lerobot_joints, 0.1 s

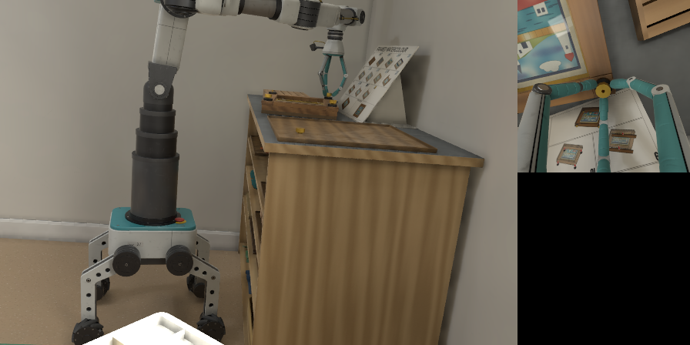R joints 93 -4 -81 43 -99 94 -164, 663 132 868, 0 0 -100, 87 49 0, 25, tips 0 -19 199, 16 9 199, -16 9 199. Torso joints 268. Base. Camera -66 -1784 1016, 23 94 -23, 97 -22 8
{"j1.pos": 93.4, "j2.pos": -3.7, "j3.pos": -81.0, "j4.pos": 42.6, "j5.pos": -99.1, "j6.pos": 94.0, "j7.pos": -163.8, "grip.pos": 14, "thumb_x.pos": 0.0, "thumb_y.pos": -19.2, "thumb_z.pos": 199.2, "index_x.pos": 16.4, "index_y.pos": 9.2, "index_z.pos": 199.5, "middle_x.pos": -16.1, "middle_y.pos": 9.4, "middle_z.pos": 199.3, "t1.pos": 267.9, "forward.pos": 0.0, "left.pos": 0.0, "turn_left.pos": 0.0}

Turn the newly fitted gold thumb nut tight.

{"j1.pos": 93.4, "j2.pos": -3.8, "j3.pos": -81.0, "j4.pos": 42.5, "j5.pos": -99.1, "j6.pos": 94.0, "j7.pos": -163.8, "grip.pos": 10, "thumb_x.pos": 0.0, "thumb_y.pos": -14.8, "thumb_z.pos": 199.3, "index_x.pos": 11.4, "index_y.pos": 6.5, "index_z.pos": 199.5, "middle_x.pos": -16.6, "middle_y.pos": 9.1, "middle_z.pos": 199.4, "t1.pos": 267.9, "forward.pos": 0.1, "left.pos": 0.1, "turn_left.pos": 0.0}
